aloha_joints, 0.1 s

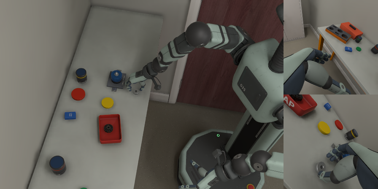R joints 130 -9 -22 123 -7 24 26, 474 -318 894, -1 0 -100, 89 -46 -1, 37, tips 13 15 104, 20 65 105, 5 65 105, -8 34 55. L joints 151 54 28 132 31 20 43, 504 192 1056, 40 -74 -54, -70 -63 34, 81, tips 13 10 103, 18 -89 104, 3 -89 105, -11 -90 102. Torso joints 737. Base. Camera 897 516 2233, -27 -49 -83, -91 41 6
[2.632, 0.950, 0.489, 2.306, 0.535, 0.353, 0.750, 1.00, 0.013, 0.010, 0.103, 0.018, -0.089, 0.104, 0.003, -0.089, 0.105, -0.011, -0.090, 0.102, 2.269, -0.165, -0.381, 2.139, -0.128, 0.411, 0.448, 0.46, 0.013, 0.015, 0.104, 0.020, 0.065, 0.105, 0.005, 0.065, 0.105, -0.008, 0.034, 0.055, 0.737, 0.000, 0.000, 0.000]

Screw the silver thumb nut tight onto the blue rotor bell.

[2.633, 0.952, 0.488, 2.308, 0.536, 0.353, 0.750, 1.00, 0.013, 0.010, 0.103, 0.018, -0.089, 0.104, 0.003, -0.089, 0.105, -0.011, -0.090, 0.102, 2.261, -0.162, -0.380, 2.139, -0.125, 0.419, 0.452, 0.52, 0.013, 0.012, 0.105, 0.020, 0.066, 0.105, 0.005, 0.067, 0.105, -0.008, 0.034, 0.056, 0.737, 0.000, 0.000, 0.000]
